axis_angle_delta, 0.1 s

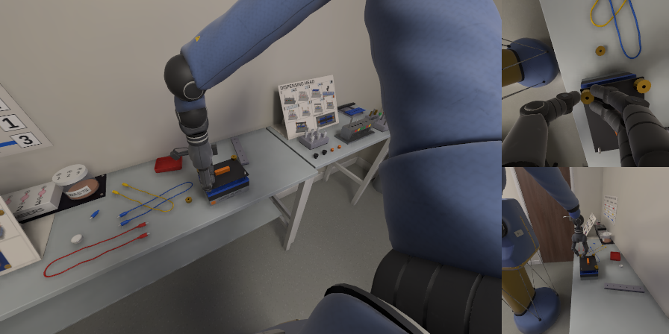R 603 -73 121, 0 0 -100, 99 -16 0, 15, tips 0 -20 177, 15 18 178, -15 19 178. Base. Camera 133 -37 592, 69 -29 -66, -39 -92 0

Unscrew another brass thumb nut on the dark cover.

position: 0.1 0.0 0.3; rotation: 0.01 0.01 -1.00 5.6; gripper: 2.1; thumb: 0.0 -0.3 0.0; index: 0.0 0.4 0.0; middle: 0.0 0.4 0.0
base: 0.0 0.0 0.0
